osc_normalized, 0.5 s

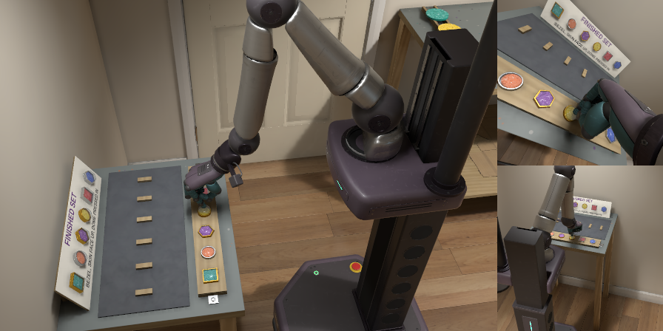R 479 -42 882, 3 0 -100, 100 -5 3, 0, tips 21 43 80, 19 40 122, 6 44 74, -10 40 67, -23 38 60. Base. Camera 486 878 1917, -10 -71 -70, -99 15 -1

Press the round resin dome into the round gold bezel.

[-0.003, -0.002, 0.081, 0.000, 0.000, 0.000, 1.00, 0.000, 0.000, 0.000, -0.008, 0.042, 0.013, 0.000, 0.000, 0.000, 0.000, 0.000, 0.000, 0.000, 0.000, 0.000, 0.000, 0.000, 0.000]
